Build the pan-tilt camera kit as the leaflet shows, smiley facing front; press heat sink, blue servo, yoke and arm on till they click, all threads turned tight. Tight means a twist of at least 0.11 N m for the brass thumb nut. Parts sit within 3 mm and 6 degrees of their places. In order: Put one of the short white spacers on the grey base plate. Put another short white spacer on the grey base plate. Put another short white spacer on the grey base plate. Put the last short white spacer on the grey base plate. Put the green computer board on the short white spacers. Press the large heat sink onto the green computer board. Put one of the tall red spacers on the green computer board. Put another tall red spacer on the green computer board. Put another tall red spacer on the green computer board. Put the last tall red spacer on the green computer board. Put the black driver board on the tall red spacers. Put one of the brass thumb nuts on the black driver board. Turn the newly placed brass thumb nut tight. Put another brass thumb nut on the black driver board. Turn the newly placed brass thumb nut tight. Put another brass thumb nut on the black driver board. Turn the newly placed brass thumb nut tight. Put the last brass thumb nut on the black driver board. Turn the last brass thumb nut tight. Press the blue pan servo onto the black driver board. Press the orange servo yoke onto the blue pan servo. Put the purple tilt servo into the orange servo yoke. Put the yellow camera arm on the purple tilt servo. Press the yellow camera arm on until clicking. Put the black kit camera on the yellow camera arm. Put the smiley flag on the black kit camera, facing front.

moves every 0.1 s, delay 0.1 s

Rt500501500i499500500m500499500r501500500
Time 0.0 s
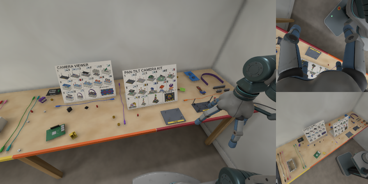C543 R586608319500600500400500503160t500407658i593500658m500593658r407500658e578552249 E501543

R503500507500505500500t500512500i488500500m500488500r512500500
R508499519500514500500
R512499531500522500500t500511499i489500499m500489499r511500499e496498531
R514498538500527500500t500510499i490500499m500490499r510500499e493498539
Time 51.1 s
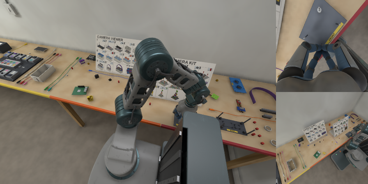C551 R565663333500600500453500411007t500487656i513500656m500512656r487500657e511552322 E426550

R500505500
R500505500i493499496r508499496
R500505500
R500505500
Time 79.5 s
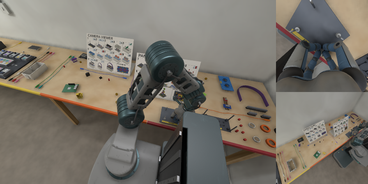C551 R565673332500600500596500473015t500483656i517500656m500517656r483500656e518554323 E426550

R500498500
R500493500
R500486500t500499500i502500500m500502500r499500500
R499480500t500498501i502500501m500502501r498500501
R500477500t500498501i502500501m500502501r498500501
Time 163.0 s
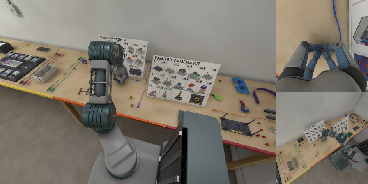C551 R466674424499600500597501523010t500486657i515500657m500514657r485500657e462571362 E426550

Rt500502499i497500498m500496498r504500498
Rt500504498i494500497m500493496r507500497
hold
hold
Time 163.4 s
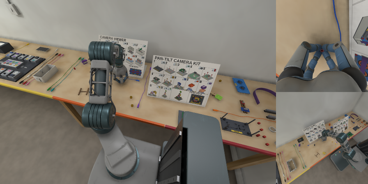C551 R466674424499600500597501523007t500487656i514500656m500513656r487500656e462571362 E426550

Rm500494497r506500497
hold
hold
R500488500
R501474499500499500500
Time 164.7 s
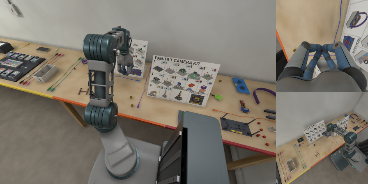C550 R483642412499600500582500558007t500487656i513500656m500513656r487500656e468556344 E426550

R545497469499481499500
R546499469500482500500
R546500469500482500500
R545500470499481500500
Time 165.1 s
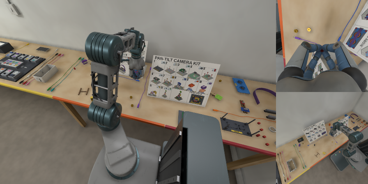C551 R502641399499600501563500577007t500487656i513500656m500513656r487500656e474552336 E426550

R545499470499481500500
R546499469499481500500
R546500469500481499500
R545500469500482499500
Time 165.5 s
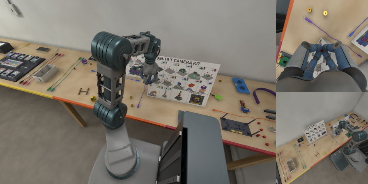C551 R519641387499600500543500590007t500487656i513500656m500513656r487500656e479550332 E426550

R545500469499482500500
R545499470499481500500
R545500470500481500500
R545500469500481499500
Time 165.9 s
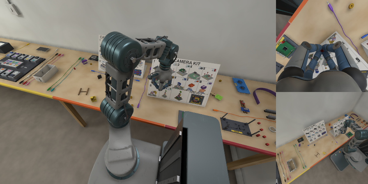C551 R538641374499600500517500598007t500487656i513500656m500513656r487500656e487550329 E426550

R546499469500481499500
R545499469500482499500
R545500469500482500500
R545503470500481500500
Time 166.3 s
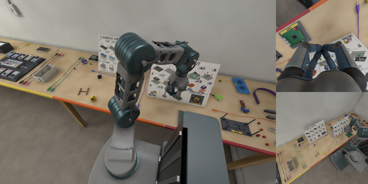C551 R559640359500600500487500599007t500487656i513500656m500513656r487500656e500550326 E426550

R543509471500481499500
R539517474500482499500
R527526482499484499500
R514533491499486499500
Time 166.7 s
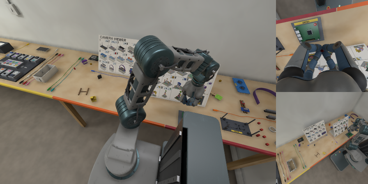C550 R575647349500600500462500593007t500487656i513500656m500513656r487500656e513552326 E426550

R504531497500489499500
R500524499500492499500
R500513499500495500500
hold
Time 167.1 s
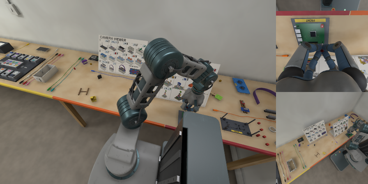C551 R576657348500600500451500587007t500487656i513500656m500513656r487500656e518554327 E426550

hold
hold
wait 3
R500501500
R500503500
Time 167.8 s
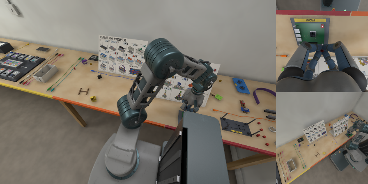C551 R576658348500600500450500587007t500487656i513500656m500513656r487500656e519554327 E426550

R499505500t500504498i494499498m501495498r506499497
R499506500i494499498m501495498r506499497
R499505500i494499498m501495498r506499497
R500505500500501500500i494499497m501494497r506499497
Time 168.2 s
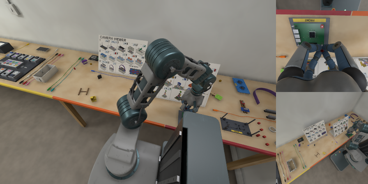C551 R576660348500600500450500587007t500487656i513500656m500513657r487500656e520554327 E426550

R500505500i494499497m501494497r506499497
R500505500i494499497m501494497r506499497
R500504500i494499497m501494497r506499497
R500504499i494499497m501494497r506499497
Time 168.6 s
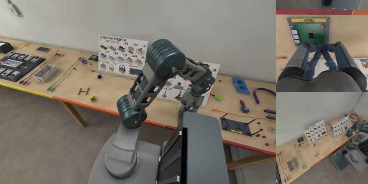C551 R576662348500600500451500587007t500487656i513500656m500513656r487500656e521555328 E426550

R500505499i494499497m501494497r506499497
R500500500i495499497m501494497r506499497
Ri495499497m501494497r506499497
Ri494499496m501494497r506499496
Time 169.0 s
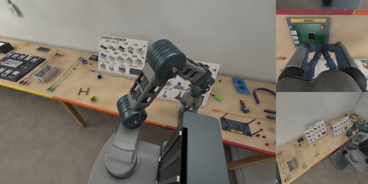C551 R576662348500600500451500587007t500487656i513500656m500513656r487500656e521555328 E426550

Ri494499497m501494497r506499497
Ri494499497m501494497r506499497
R500499500
R500498500
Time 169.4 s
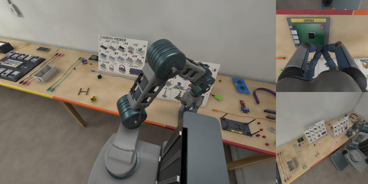C551 R576662348500600500451500587007t500487656i513500656m500513656r487500656e521555328 E426550

R500492500
R500487499
R500490499
R500496500i494499497m501494497r506499497
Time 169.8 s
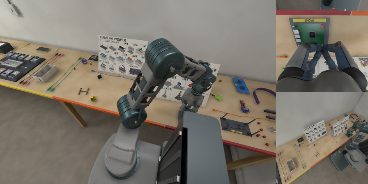C551 R576659348500600500451500587007t500487656i513500656m500513656r487500656e519554327 E426550

Ri494499497m501494497r506499497
Ri494499497m501494497r506499497
Ri494499497m501494497r506499497
Ri494499497m501494497r506499497
Ri494499497m501494497r506499497
Ri494499497m501494497r506499497
Ri494499497m501494497r506499497
Ri494499497m501494497r506499497
Ri494499497m501494497r506499497
R500501500i495499497m501494497r506499497
R500503499i495499497m501494497r506499497
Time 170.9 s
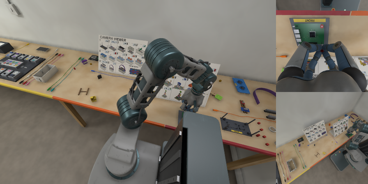C551 R576658348500600500451500587007t500487656i513500656m500513656r487500656e519554327 E426550

R500504499i495499497m501494497r506499497
R500504499i494499498m501494497r506499497
R500504500500499500500i494499498m501494497r506499497
R500504500i494499498m501494497r506499497
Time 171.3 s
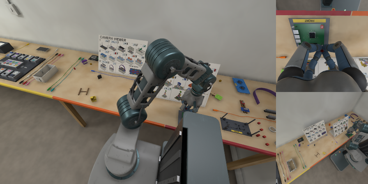C551 R576660347500600500451500587007t500487656i513500656m500513656r487500656e520555327 E426550

R500505500i494499497m501494497r506499497
R500505499i494499497m501494497r506499497
R500505499i494499497m501494497r506499497
R500504500i494499497m501494497r506499497
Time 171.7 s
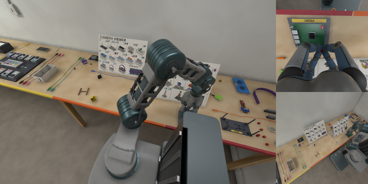C551 R576662347500600500450500587007t500487656i513500656m500513656r487500656e521555327 E426550

R500504500i494499497r506499497
R500504500i494499497r506499497
R500505500i494499497r506499497
R500505500i494499497r506499497
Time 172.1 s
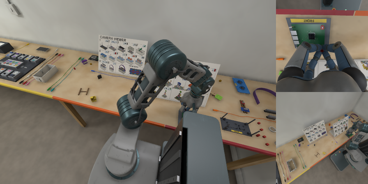C551 R576664347500600500450500587007t500487656i513500656m500513656r487500656e522556328 E426550

R500505500i494499497r506499497
R500505500i494499497r506499497
R500504500i494499497r506499497
R500504500i494499497r506499497
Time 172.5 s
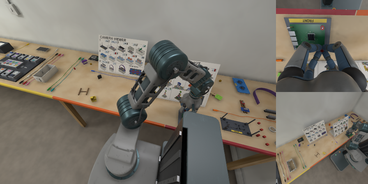C551 R576666347500600500450500587007t500487656i513500656m500513656r487500656e523556328 E426550

R500505500i494499497r506499497
R500505500i494499497r506499497
R500505500i494499497r506499497
R500504500i494499497r506499497
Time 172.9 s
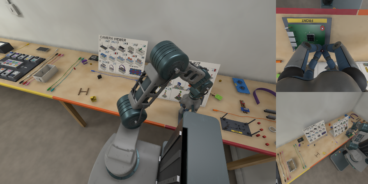C551 R576668347500600500450500587007t500487656i513500656m500513656r487500656e524557329 E426550

R500504500i494499497r506499497
R500504500i494499497r506499497
R500504500i494499497r506499497
R500500500i494499497r506499497
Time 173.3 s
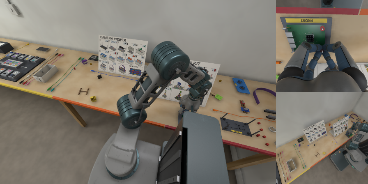C551 R576669347500600500450500587007t500487656i513500656m500513656r487500656e525557329 E426550

Ri494499497r506499497
Ri494499497r506499497
Ri494499497r506499497
Ri494499497r506499497
Ri494499496r506499497
Ri495499497r505499497
Rt500501499i498499499m500498499r502499499
Rt500499500i500500501m500501500r499500500
Rt500497500i503500500m500503500r497500500
Rt500497500i503500500m500503500r497500500
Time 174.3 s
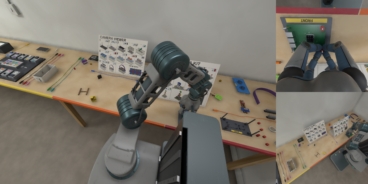C551 R576669347500600500450500587010t500485656i514500657m500515657r486500656e524557329 E426550

hold
Rt500498500i502500500m500503500r498500500
R500495500t500498501i503500501m500503501r497500501
R500488500t500497501
R500481500m500502501
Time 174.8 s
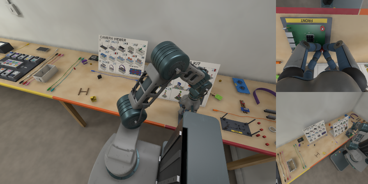C551 R576668347500600500450500587017t500482657i518500657m500518657r482500656e523557328 E426550

R500477500r498500501
R500482500i501500500
hold
R500499500
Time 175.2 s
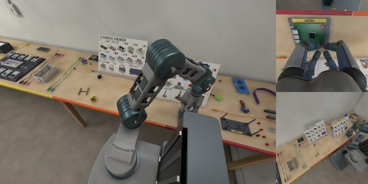C551 R576661347500600500450500587020t500480657i519500657m500519657r481500657e520555327 E426550

hold
hold
R505490498500510500500t500491500i509500500m500509500r491500500
R511480495500520500500t500488500i512500500m500512500r488500500
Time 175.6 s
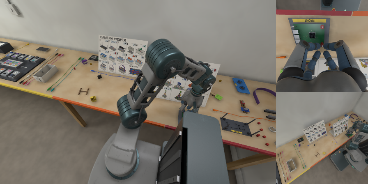C551 R577659347500600500455500589023t500479657i521500657m500521658r479500657e520554327 E426550

R518478492500525500500
R523482490500527500500
R527487489500528500500
R529492488500528500500
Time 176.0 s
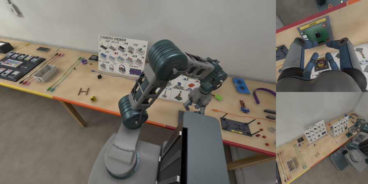C551 R586651343500600500492500600043t500468657i531500657m500531657r469500657e523555325 E426550

R531496488500528500500
R531498487500528500500
R531499487500528500500
R531500487500528499500
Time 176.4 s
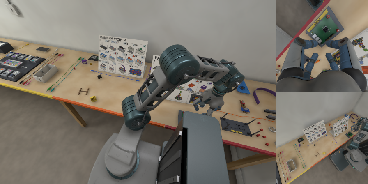C551 R598650338499600500533500595044t500468657i531500657m500531657r468500657e533559323 E426550

R531500488500528499500
R531500487500528500500
R531500487500528500500
R531500487500528499500
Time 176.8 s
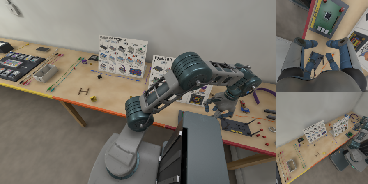C551 R612650332499600500568501574044t500468657i531500657m500531657r468500657e544564321 E426550

R528500488500526499500
R525500490500523499500
R515500494501514500500
hold
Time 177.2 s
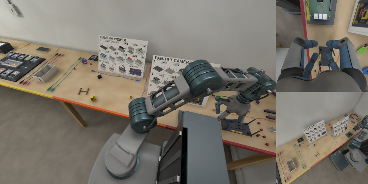C551 R621650328500600500587500549044t500468657i531500657m500531657r468500657e552569318 E426550

hold
hold
R500500500
B497500500
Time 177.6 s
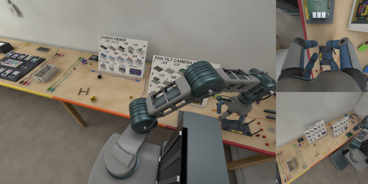C551 R621650328500600500587500548044t500468657i531500657m500531657r468500657e552568318 E426550

B488500500
B476500500
B464500499
B454500499
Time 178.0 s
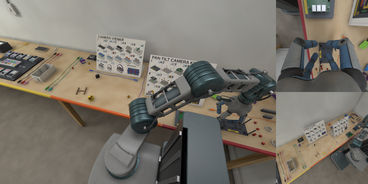C551 R622650328500600500587500549044t500468657i531500657m500531657r468500657e550568319 E426550

B446500499
B441500499
B438500499
B437500499
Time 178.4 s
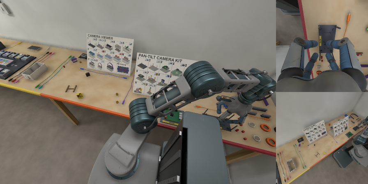C551 R622650328500600500587500549044t500468657i531500657m500531657r468500657e549568319 E426550

B440500499
B445500499
B453500500
B462500500
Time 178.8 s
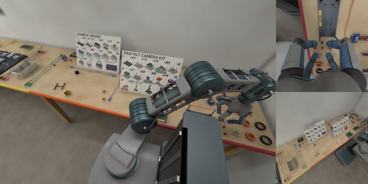C551 R621650328500600500587500549044t500468657i531500657m500531657r468500657e549568319 E426550

B473500500
B486500500
hold
hold
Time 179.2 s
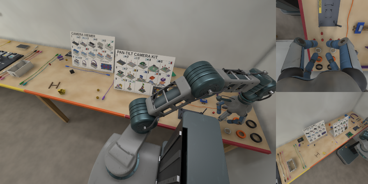C551 R621650328500600500587500549044t500468657i531500657m500531657r468500657e552569318 E426550

hold
hold
hold
hold
R496509501t500511500i489500500m500489500r512500500
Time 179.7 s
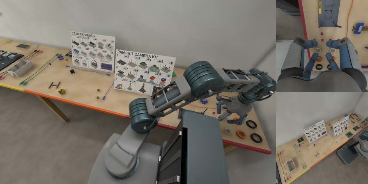C551 R622650328500600500587500549044t500468657i531500657m500531657r468500657e552568318 E426550

R492519502
R488527503t500503500i498500500m500498499r502500499
R487530503t500509496i486500494m500485493r514500493
R488529503t500503500i497500500m500497500r503500500
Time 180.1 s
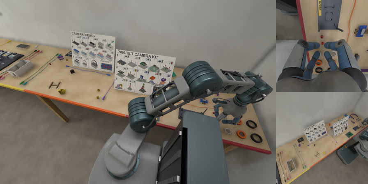C551 R619657329500600500587500549027t500477657i523500657m500523657r477500657e551569319 E426550

R490526503t500511496i484500493m500484493r516500493
R494520501t500518490i473500483m500473483r527500483
R498514500t500497501i504500502m500504502r496500502
R500508500t500496503i505500503m500504503r495500503
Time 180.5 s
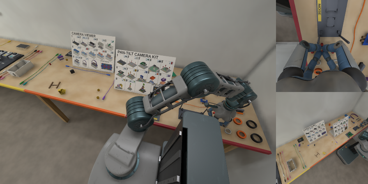C551 R615668330500600500587500549003t500488653i510500652m500510652r490500651e550571321 E426550

R500503500t500494504i507500504m500506504r493500504
Rt500501500i499500500m500498500r501500500
Rt500497502i505500503m500505503r495500503
Rm500505502
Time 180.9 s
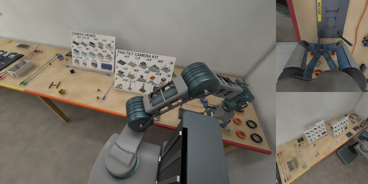C551 R615670330500600500587500549013t500483656i516500655m500515655r485500655e551572321 E426550

R500501500
R500503500
R500505500
R500506500
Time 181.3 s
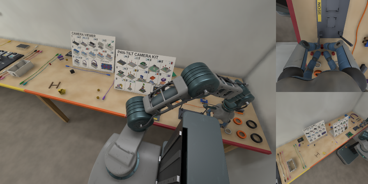C551 R615670330500600500587500549021t500480658i520500657m500520657r481500657e551572321 E426550

R500506500
R500505500
R500505500
R500506500
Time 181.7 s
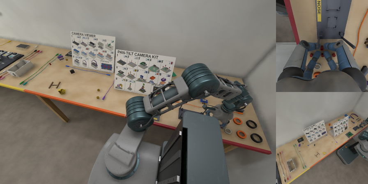C551 R615673330500600500587500549021t500480658i520500657m500520657r481500657e552573321 E426550

R500505500
hold
hold
hold
